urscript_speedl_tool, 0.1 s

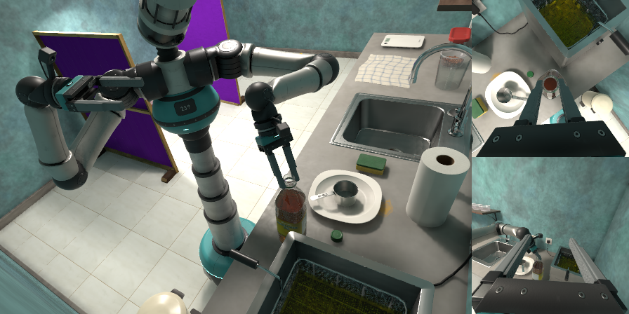R -269 262 548, 98 7 -20, -20 1 -98, 80. L 38 572 549, 20 91 -37, -88 0 -47, 32. Camera 861, -11 65 75, 98 17 0

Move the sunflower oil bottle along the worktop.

speedl(in_tool([0.000, 0.000, 0.000, 0.00, 0.00, 0.00]), a=5) # right
rq_move(0) # right
speedl(in_tool([-0.049, 0.022, 0.039, 0.00, 0.00, 0.00]), a=5) # left
rq_move(180) # left
